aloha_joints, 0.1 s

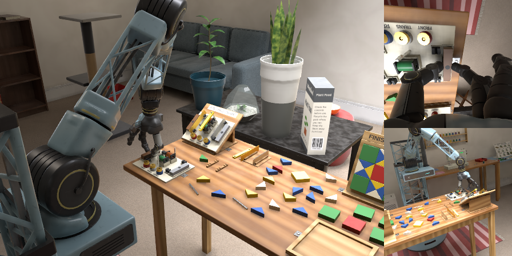R joints -5 46 37 106 -37 36 -28, 607 380 42, 1 11 -99, 0 99 11, 16, tips 0 -22 176, 30 105 171, 0 17 178, -30 106 171. Torso joints 435. Base. Camera -212 -713 754, 64 65 -41, 71 -71 -2
[-0.090, 0.801, 0.645, 1.853, -0.641, 0.629, -0.484, 0.10, 0.000, -0.022, 0.176, 0.030, 0.105, 0.171, 0.000, 0.017, 0.178, -0.030, 0.106, 0.171, 0.435, 0.000, 0.000, 0.000]

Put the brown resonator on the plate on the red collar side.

[-0.097, 0.809, 0.637, 1.852, -0.647, 0.620, -0.479, 0.01, 0.000, -0.018, 0.175, 0.030, 0.105, 0.171, 0.000, 0.010, 0.176, -0.030, 0.106, 0.171, 0.435, 0.000, 0.000, 0.000]
